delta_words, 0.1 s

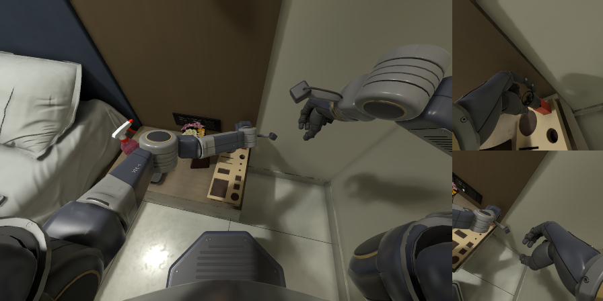R 213 327 297, 0 100 0, 14 0 99, 23, tips 15 28 124, 24 66 125, 7 66 125, -10 40 66, -22 40 59. L 97 630 533, 0 98 21, -4 21 -98, 10, tips -5 -29 124, 35 -63 126, 6 -45 70, -10 -42 62, -21 -41 56. Base. Head 0 54. Camera 757, 0 81 58, 100 0 0

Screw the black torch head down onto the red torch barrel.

R right 0t500500500i500500500m500500500r500500500l500500500 L right 0 tipaway 0 open 11t512509500i490491500m500500499r500500499l500500500 B500500500
